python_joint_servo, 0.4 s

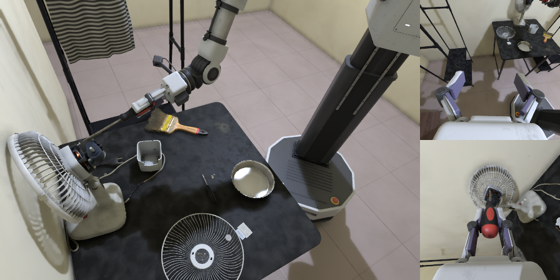R joints 110 50 79 -14 51 -122, 644 -725 1052, 81 -54 -20, -37 -21 -90, 25. L joints 151 46 120 60 -23 40, 545 273 1194, 51 -69 -51, -81 -58 -2, 96. Torso joints 797. Camera 1068 -445 1533, -63 -12 -77, -30 95 10
right.servo_j([1.923, 0.877, 1.381, -0.240, 0.897, -2.133])
right.gripper.move(0.025)
left.servo_j([2.642, 0.795, 2.097, 1.041, -0.405, 0.693])
left.gripper.move(0.096)
torso.move(0.797)

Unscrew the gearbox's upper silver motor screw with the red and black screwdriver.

right.servo_j([1.936, 0.882, 1.387, -0.237, 0.886, -1.233])
right.gripper.move(0.001)
left.servo_j([2.642, 0.796, 2.097, 1.039, -0.405, 0.694])
